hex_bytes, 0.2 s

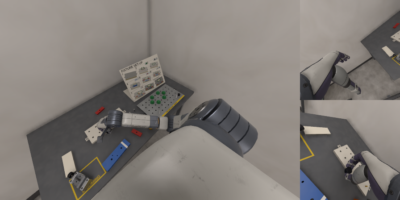R -272 617 258, 0 100 0, -94 0 34, 17, tips 15 31 124, 24 62 125, 6 62 125, -10 43 56, -22 42 51. L -561 237 -238, 0 100 0, 71 0 -71, 96, tips 15 12 123, 21 -106 124, 4 -106 125, -13 -107 122, -28 -104 102. Base. Head -45 50. Camera 721, 0 77 64, 100 0 0

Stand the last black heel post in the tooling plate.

5D472B7BA8147F68B0FB6800800800800800800800800800800800800800800800800800800800800800000800800800800800800800800800800800800800800800800800800800800
